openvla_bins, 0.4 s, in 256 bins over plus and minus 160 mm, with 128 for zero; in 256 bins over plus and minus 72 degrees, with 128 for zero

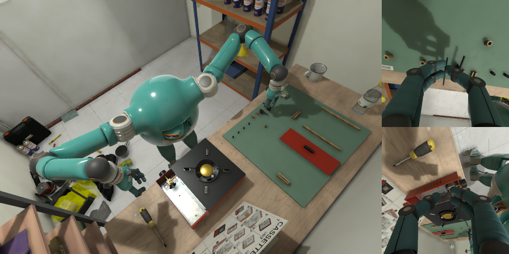R -200 236 806, 38 44 81, -32 -76 56, 17, tips 0 -18 145, 12 17 147, -12 16 146. L 437 -120 1097, 14 53 83, -68 66 -31, 0, tips 0 8 145, 12 -7 146, -12 -8 146. Base. Camera 972, -13 -54 -83

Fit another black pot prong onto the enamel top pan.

128 128 128 128 128 128 36 128 128 128 128 128 128 128 128 128 126 122 118 128 128 128 1 128 128 128 128 128 128 128 128 128 128 128 128
